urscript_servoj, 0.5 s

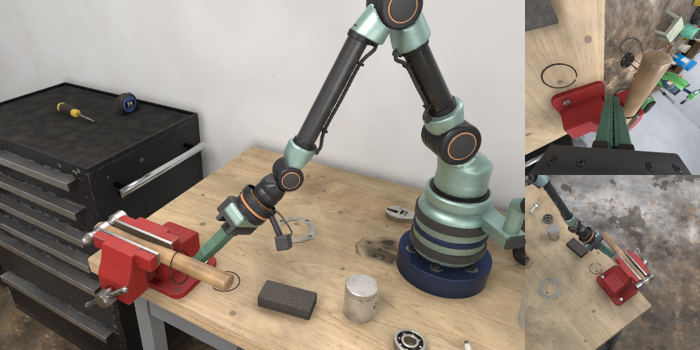R joints 4 26 129 -20 50, 489 -31 89, 71 -4 -71, 58 61 54, 0. Camera 517 614 618, -20 -85 -48, -97 23 -1
servoj([0.0630, 0.4538, 2.2471, -0.3448, 0.8752])
rq_move(254)

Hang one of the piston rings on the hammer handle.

servoj([0.0651, 0.4562, 2.2494, -0.3531, 0.8768])
rq_move(216)
